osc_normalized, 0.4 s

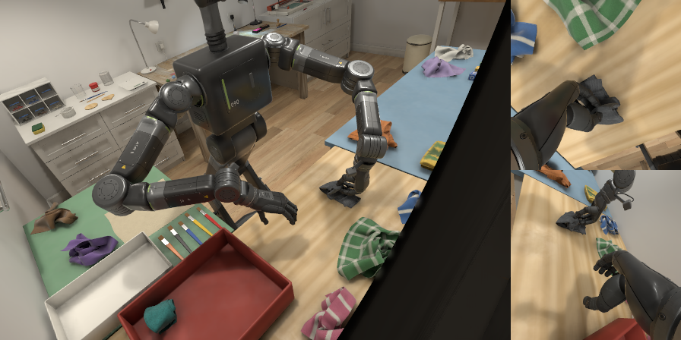R 376 -191 918, 3 4 -100, 57 82 5, 59, tips 15 10 124, 21 84 125, 4 84 125, -13 85 122, -27 87 110. L 405 94 849, -80 -6 -60, -60 -4 80, 3, tips 16 -41 122, 21 -59 125, 4 -59 124, -13 -55 122, -28 -57 109. Base. Camera 843 -561 1619, -63 44 -64, 68 72 -17

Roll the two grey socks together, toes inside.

[0.000, 0.000, 0.000, 0.000, 0.000, 0.000, -0.23, 0.000, 0.000, 0.000, 0.000, 0.000, 0.000, 0.000, 0.000, 0.000, 0.000, 0.000, 0.000, 0.000, 0.000, 0.000, -0.065, -0.013, 0.151, 0.014, -0.383, -0.092, 1.00, 0.000, 0.000, 0.000, 0.000, 0.000, 0.000, 0.000, 0.000, 0.000, 0.000, 0.000, 0.000, 0.000, 0.000, 0.000, 0.000, 0.000, 0.000]
